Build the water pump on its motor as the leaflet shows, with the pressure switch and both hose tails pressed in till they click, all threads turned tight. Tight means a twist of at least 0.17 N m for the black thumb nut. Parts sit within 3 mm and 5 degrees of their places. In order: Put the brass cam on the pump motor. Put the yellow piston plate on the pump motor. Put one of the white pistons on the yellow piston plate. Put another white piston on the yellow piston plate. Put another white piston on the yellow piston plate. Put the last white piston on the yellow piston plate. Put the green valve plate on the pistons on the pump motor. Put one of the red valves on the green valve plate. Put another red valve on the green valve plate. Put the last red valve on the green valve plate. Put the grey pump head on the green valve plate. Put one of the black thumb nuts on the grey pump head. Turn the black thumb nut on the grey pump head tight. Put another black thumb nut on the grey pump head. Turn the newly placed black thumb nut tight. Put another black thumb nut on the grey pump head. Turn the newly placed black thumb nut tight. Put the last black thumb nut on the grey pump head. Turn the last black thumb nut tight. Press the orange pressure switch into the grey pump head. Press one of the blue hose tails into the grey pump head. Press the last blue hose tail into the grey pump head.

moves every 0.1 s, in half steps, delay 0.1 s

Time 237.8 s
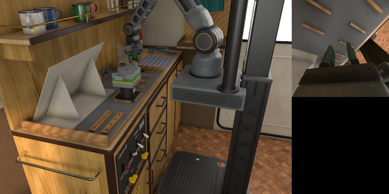C526 R482604586504600506591494541035e532496548

R524546587502434496500
R522544587502436496500
R520542587504438496500
R519538575504444496500
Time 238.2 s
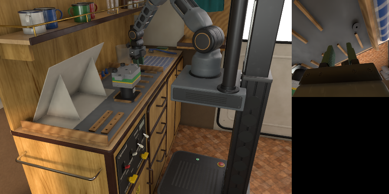C526 R487614605504600509561490578035e529503559

R517532561502454496500
R512524545502466496500
R505516532502476498500
R503508516502488500500
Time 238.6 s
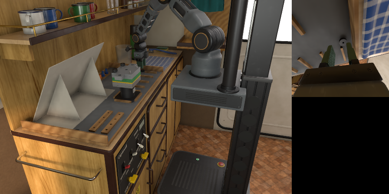C526 R491621617504599511534488593035e529510567

hold
R500500500500500500500
hold
hold
hold
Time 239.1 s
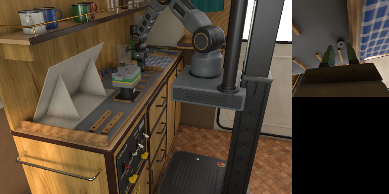C526 R491621618503599512531488594035e529511569

hold
R500520502
R502538506
R502540506
R500530504
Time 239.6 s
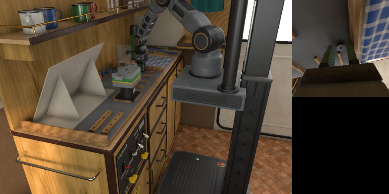C526 R491626619503599512531488594035e528514570

R500516500
hold
R502500500
hold
R500500500500500500485
hold
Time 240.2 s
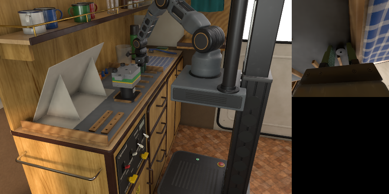C526 R491629619503599512531488594035e527517571

hold
hold
hold
hold
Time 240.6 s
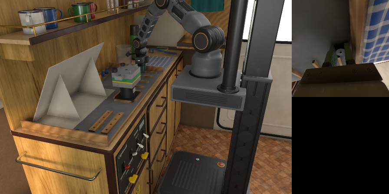C526 R491629619503599512531488594023e527517571

R500500500500500500495
hold
R500498500
R500486500
R498474494500498500500
R495462480500486500500
R492458464500472498500
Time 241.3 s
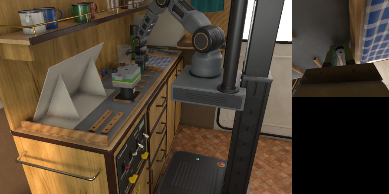C526 R491626618503599512529488595023e528515570

R490458446498456496500
R487458431496442496500
R484456417496430496500
R482452409496424494500
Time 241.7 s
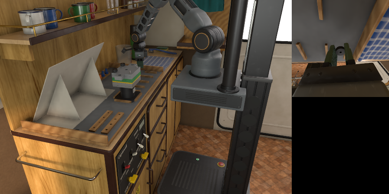C526 R488616606501599512493489599023e529506562

R482450403496420494500
R482450403496418494500
R484450403496418494500
R482450403496418494500
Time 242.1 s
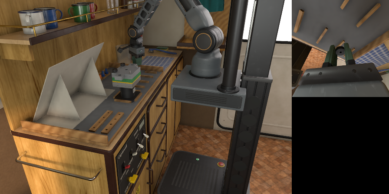C526 R484606585499600510438492578023e533496549

R482450403496418494500
R482450403496418494500
R482450403496418494500
R483452401496418494500
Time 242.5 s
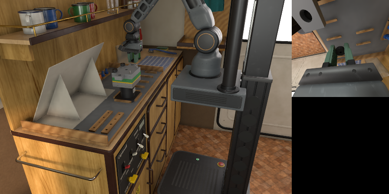C526 R480595564498600507404497529023e538489538

R485456399496416494500
R487460398496416494500
R493468396496416496500
R499478394496416496500
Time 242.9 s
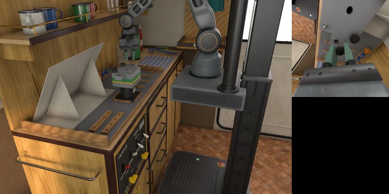C526 R477586542499600504405501467023e543485529

R505488396496418498500
R509496399496422498500
R510500413496434498500
R511502427496446498500
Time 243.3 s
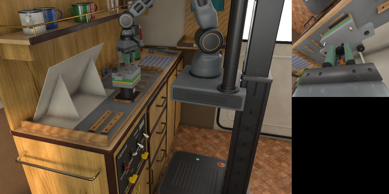C526 R479584520499600502440501420023e547484522

R508504448496462500500
R504502466498474500500
R501500484498486500500
R500500494
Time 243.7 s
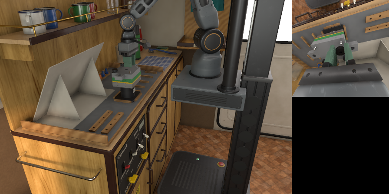C526 R480584510499600500463500407023e547484519

hold
hold
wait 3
R500514502
R500524502502500500500
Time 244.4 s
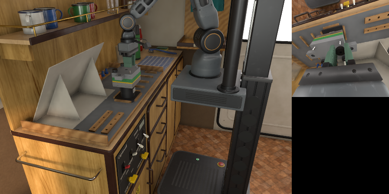C526 R480584510499600500463499407023e547484519

R500524500
R500516500
R502512500
R500510500
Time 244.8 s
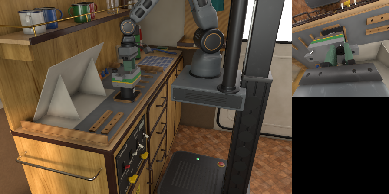C526 R480589510499600500463500407023e545485519

R500508500
hold
hold
hold
R500506500
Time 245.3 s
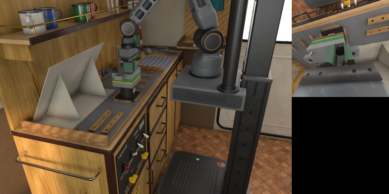C526 R480590510499600500463500407022e544485518

R500512500500508500500
R500512500500544500500
R500504500500584500500
R500504502500604500500
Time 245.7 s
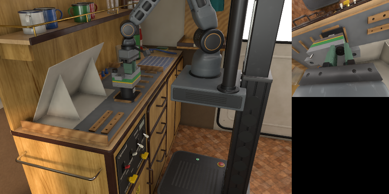C526 R480592510499600500451500413022e543486518

R500504502500608500500
R500504502502608500500
R500504502502608500500
R500504502502610500500
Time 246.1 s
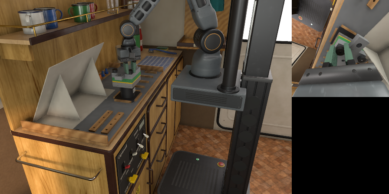C526 R480592510499600500404500472022e542486518

R502504502502610500500
R502504502502608500500
R502504502502608500500
R502504502502608500500
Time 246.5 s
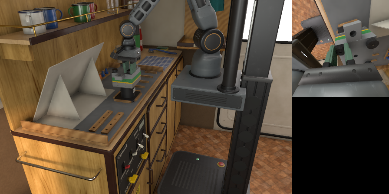C526 R480592510500600500413500549022e542486518

R502504502500610500500
R502504502500610498500
R502504502502608498500
R502504500502608500500
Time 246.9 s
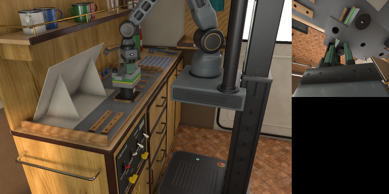C526 R479592510500600500474500597022e542486518

R502504500500610500500
R502504500500610498500
R502504500500608498500
R502504500502608500500
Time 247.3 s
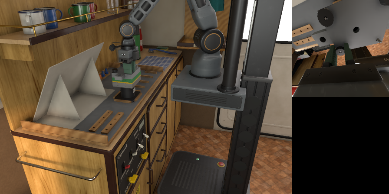C526 R480592510500600500551500586022e542486518

R502504500502608500500
R502504500500608500500
R502504500500610500500
R502504500500610498500
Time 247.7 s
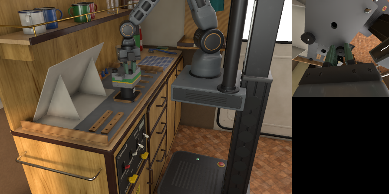C526 R480592510500600499597501524022e542486519

R502504498500608498500
R502504498500608500500
R500504498500608500500
R500504500500608498500
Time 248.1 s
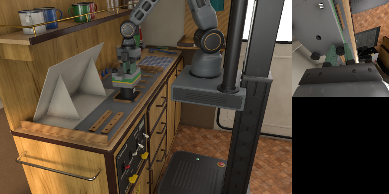C526 R480592510499600499585500447022e543486519

R500504500500602500500
R500504500502566500500
hold
hold
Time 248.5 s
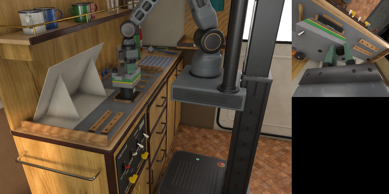C526 R480592510499600499534500406022e543486518

hold
R500504500500500498510
hold
hold
hold
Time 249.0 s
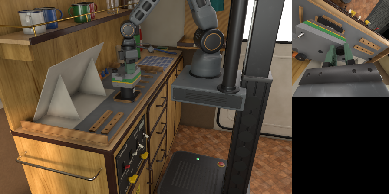C526 R480592510499600499533500405024e543486519

hold
hold
R500498500500476500500
R500498500500434500500
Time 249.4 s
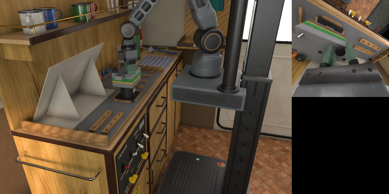C526 R480592510500600500534500406032e542486518

R500500500500404500500
R500500500498392500500
R500500500498390500500
R500500500500392500500
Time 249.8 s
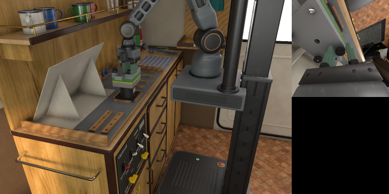C526 R480592510500600499587500451032e542486518

R500500500500392500500
R500500500498392500500
R500500500498392500500
R500500500500392500500
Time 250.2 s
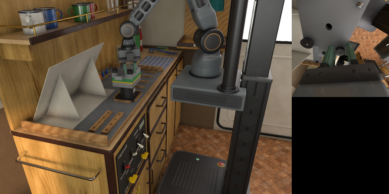C526 R480592510500600499596500528032e542486518

R500500500500390500500
R500500500500390500500
R500500500500392500500
R500500500500392500500
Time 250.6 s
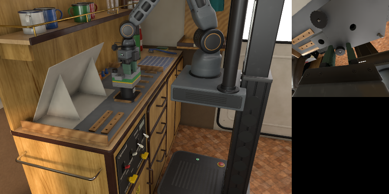C526 R480592510500600500546500589032e542486518

R500500500500392500500
R500498500498392500500
R500498500498392498500
R500500502500392500500
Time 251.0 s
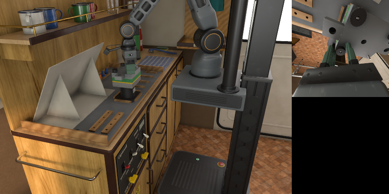C526 R480592510500600500468500595032e542486518

R500502502500390500500
R500500500500390500500
R500500500500392500500
R500500500500392500500
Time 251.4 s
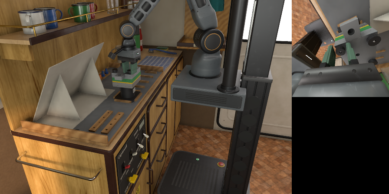C526 R480592510500600501410500543032e542486518

R500500500500392500500
R500500500500392500500
R500500500500392500500
R500500500498390500500
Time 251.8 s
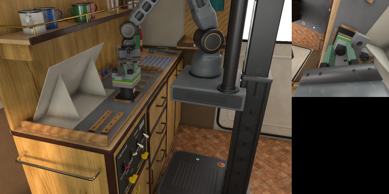C526 R480592510499600501406500465032e542486518

R500500500498414500500
R500500502500458500500
hold
hold
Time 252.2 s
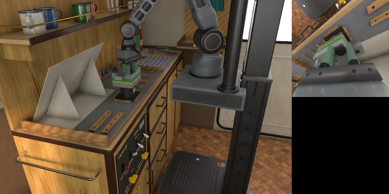C526 R480592510499600500434500425032e542486518

R500500500500502500487
hold
R500500500500500500500
hold
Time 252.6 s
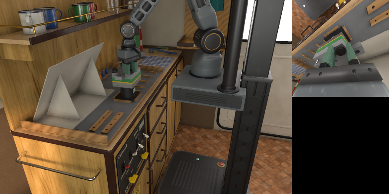C526 R480592510499600500434500425030e542486518

hold
hold
R502500500500508500500
R500500500500544500494
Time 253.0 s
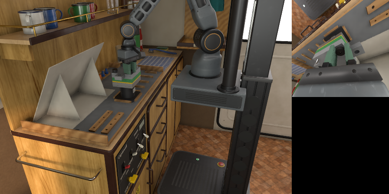C526 R480592510499600500433500425024e542486518

R500500500500584500500
R502500500500606500500
R502500500500608500500
R502500500500608500500
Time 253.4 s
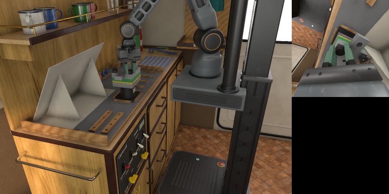C526 R480592510499600501403499478024e542486518

R502500500500610500500
R502500500500610500500
R502500500502610500500
R502500500502608500500
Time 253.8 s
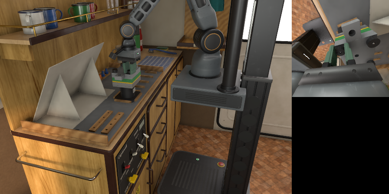C526 R480592510500600500416500555024e542486518

R502500500500608500500
R502500500500610500500
R502500500500610500500
R502500500500608500500
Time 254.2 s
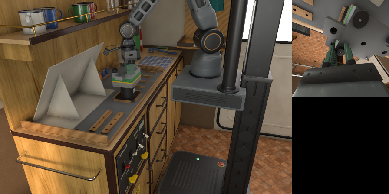C526 R480592510500600500482500598024e542486518

R502500500502608500500
R502500500502610500500
R502500500500610500500
R502500500500610500500
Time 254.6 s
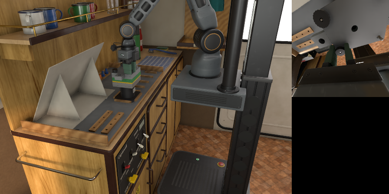C526 R480592510500600500558500581024e542486518

R502500500500608500500
R502500500500608500500
R502500500500610500500
R502500500500610498500
